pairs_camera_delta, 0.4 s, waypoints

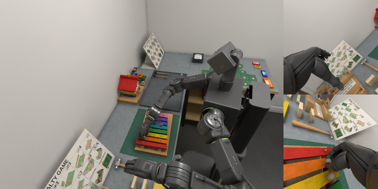R 19 288 1162, 6 75 66, -86 38 -35, 9, tips 12 28 105, 20 50 105, 5 50 105, -8 36 47, -18 35 43. L -9 301 671, -25 62 75, 86 50 -13, 81, tips 13 10 103, 18 -89 104, 3 -90 105, -11 -90 102, -24 -88 86. Base. Camera 1845, -7 -75 -66

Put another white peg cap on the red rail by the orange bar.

R: position x=+0 y=+0 z=+0 grip=+8 thumb thumb_x=+0 thumb_y=-6 thumb_z=+0 index index_x=+0 index_y=+3 index_z=+0 middle middle_x=+1 middle_y=+4 middle_z=+0 ring ring_x=+0 ring_y=+0 ring_z=+0 little little_x=+0 little_y=+0 little_z=+0 | L: rotation rx=+0.0 ry=+0.0 rz=+0.1 | base forward=+0 left=+0 turn_left=+0.0
